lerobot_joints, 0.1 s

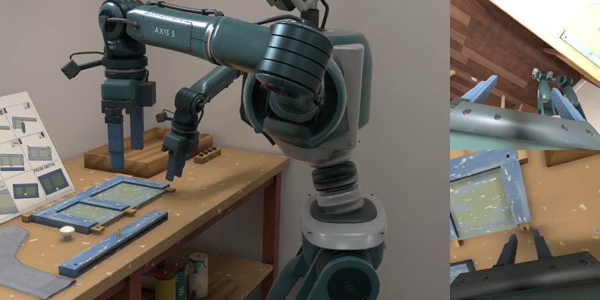R joints 92 70 -117 128 -119 68 -95, 372 -295 57, 21 -7 -97, -34 -94 -1, 33. L joints 12 109 6 122 115 -95 32, 310 379 303, 0 0 -100, 0 -100 0, 110. Torso joints 417. Base. Camera 32 1378 583, 12 -96 -26, -99 -12 1
{"right_j1.pos": 92.4, "right_j2.pos": 70.2, "right_j3.pos": -117.4, "right_j4.pos": 128.0, "right_j5.pos": -119.2, "right_j6.pos": 67.8, "right_j7.pos": -95.0, "right_grip.pos": 30, "left_j1.pos": 11.9, "left_j2.pos": 108.6, "left_j3.pos": 6.1, "left_j4.pos": 121.9, "left_j5.pos": 115.3, "left_j6.pos": -95.4, "left_j7.pos": 32.1, "left_grip.pos": 100, "t1.pos": 417.0, "forward.pos": 0.0, "left.pos": 0.0, "turn_left.pos": 0.0}

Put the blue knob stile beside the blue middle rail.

{"right_j1.pos": 93.7, "right_j2.pos": 71.1, "right_j3.pos": -116.4, "right_j4.pos": 129.2, "right_j5.pos": -117.4, "right_j6.pos": 69.5, "right_j7.pos": -95.8, "right_grip.pos": 30, "left_j1.pos": 11.9, "left_j2.pos": 108.6, "left_j3.pos": 6.1, "left_j4.pos": 121.9, "left_j5.pos": 115.3, "left_j6.pos": -95.4, "left_j7.pos": 32.1, "left_grip.pos": 100, "t1.pos": 417.0, "forward.pos": -0.1, "left.pos": -0.1, "turn_left.pos": 0.0}
